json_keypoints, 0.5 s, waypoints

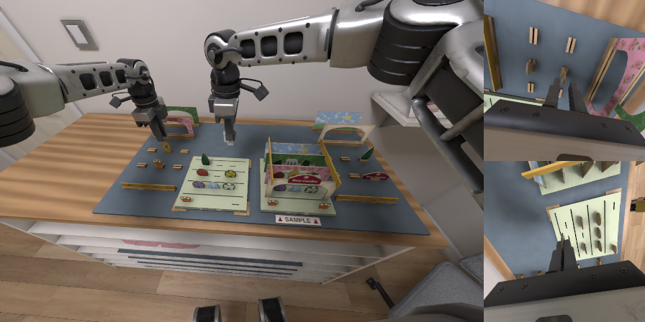R 506 -10 1014, 0 0 -100, -99 16 0, 2. L 612 232 948, 0 0 -100, 99 -16 0, 18. Base. Head -6 46. Camera 120 -8 1300, 69 -7 -72, -10 -100 0
{"right": {"points": [506.2, -10.2, 1134.3, 516.8, -12.2, 1014.3, 494.9, -8.5, 1014.3]}, "left": {"points": [611.9, 231.6, 1068.5, 630.9, 228.5, 948.5, 593.3, 234.8, 948.4]}, "base": [0.0, 0.0, 0.000], "head": [-0.099, 0.801]}

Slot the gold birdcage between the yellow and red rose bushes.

{"right": {"points": [506.0, 33.5, 1055.6, 516.3, 32.0, 935.6, 496.6, 35.4, 935.6]}, "left": {"points": [611.9, 231.6, 1068.4, 630.9, 228.5, 948.4, 593.3, 234.7, 948.4]}}
